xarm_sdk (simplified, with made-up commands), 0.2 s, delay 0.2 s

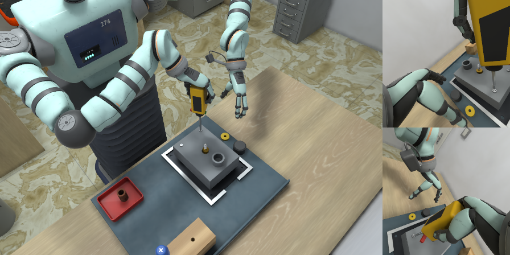R 419 123 263, 0 2 -100, 87 49 1, 36, tips 12 15 104, 17 63 105, 3 63 105. L 457 223 179, -7 -29 -95, -97 24 0, 81, tips 12 11 103, 18 -89 104, 4 -89 105. Base. Camera 864 -262 877, -49 37 -79, 66 75 -5
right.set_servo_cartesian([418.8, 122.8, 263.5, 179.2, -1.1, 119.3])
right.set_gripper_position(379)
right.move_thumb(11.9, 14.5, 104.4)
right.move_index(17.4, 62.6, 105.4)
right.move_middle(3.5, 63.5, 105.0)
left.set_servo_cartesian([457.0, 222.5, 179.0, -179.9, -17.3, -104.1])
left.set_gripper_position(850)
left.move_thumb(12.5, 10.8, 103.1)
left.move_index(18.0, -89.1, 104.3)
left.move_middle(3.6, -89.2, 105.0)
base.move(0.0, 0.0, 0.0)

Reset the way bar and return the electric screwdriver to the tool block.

right.set_servo_cartesian([419.6, 123.3, 267.1, 179.3, -1.1, 119.8])
right.set_gripper_position(216)
right.move_thumb(14.8, 45.5, 94.4)
right.move_index(16.7, 40.0, 98.3)
right.move_middle(3.7, 53.1, 102.0)
left.set_servo_cartesian([457.2, 222.6, 179.0, -179.9, -17.4, -104.1])
left.move_thumb(12.6, 10.7, 102.6)
left.move_index(17.9, -88.5, 105.0)
left.move_middle(3.6, -89.4, 105.0)
base.move(0.2, -0.1, 0.0)
